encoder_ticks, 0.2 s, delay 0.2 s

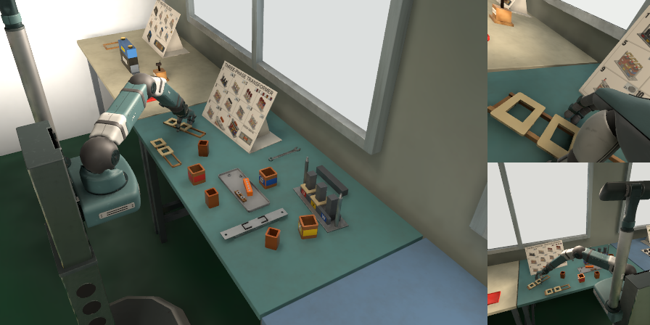R joints -47 71 62 6 27, 552 564 870, -13 26 -96, 90 43 0, 70, tips 15 5 124, 24 89 125, 7 89 126. Torso joints 726. Base. Camera -96 -1201 1994, 39 71 -59, 87 -49 -1
1517,2859,2759,2117,2353,70,15,5,124,24,89,125,7,89,126,726,0,0,2048

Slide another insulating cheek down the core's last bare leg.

1516,2860,2759,2116,2353,47,15,17,124,24,77,125,7,77,126,726,0,0,2048
